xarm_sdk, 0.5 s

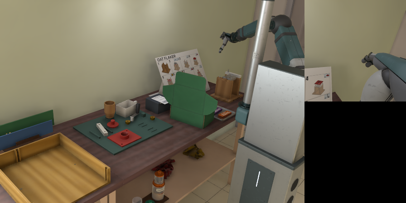R 382 711 1165, -5 60 -80, 74 56 37, 96, tips 14 -36 107, 21 129 107, 4 129 108. Base. Camera -1263 -515 1613, 60 69 -40, 76 -64 5
arm.set_servo_cartesian([382.2, 710.8, 1165.2, 154.9, -27.8, 139.5])
arm.set_gripper_position(850)
arm.move_thumb(14.1, -35.8, 107.5)
arm.move_index(20.8, 129.3, 107.5)
arm.move_middle(3.9, 129.4, 108.3)
base.move(0.0, 0.0, 0.0)

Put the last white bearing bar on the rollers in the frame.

arm.set_servo_cartesian([381.6, 710.5, 1165.9, 154.9, -27.8, 139.4])
arm.move_thumb(14.8, -36.8, 106.2)
arm.move_index(21.3, 128.9, 107.6)
arm.move_middle(4.2, 129.9, 108.1)
base.move(-22.1, -0.1, 0.4)
